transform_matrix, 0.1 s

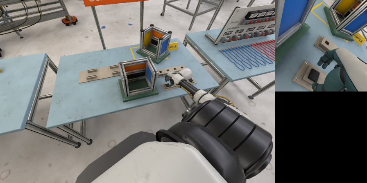R 382 -590 55, 0 0 -100, 94 -34 0, 44, tips 15 17 124, 24 76 125, 6 77 125, -10 40 66, -21 40 59. Base. Head -35 55. Camera 49 -48 766, 47 -33 -82, -57 -82 0
matrix: 0.339 0.941 -0.004 0.382 0.941 -0.339 0.001 -0.590 0.000 -0.004 -1.000 0.055; gripper: 0.044; thumb: 0.015 0.017 0.124; index: 0.024 0.076 0.125; middle: 0.006 0.077 0.125; ring: -0.010 0.040 0.066; little: -0.021 0.040 0.059
base: 0.000 0.000 0.000
head: -0.609 0.959

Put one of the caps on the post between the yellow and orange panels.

matrix: 0.339 0.941 -0.004 0.384 0.941 -0.339 0.001 -0.591 0.000 -0.004 -1.000 0.055; middle: 0.006 0.076 0.125
head: -0.608 0.959
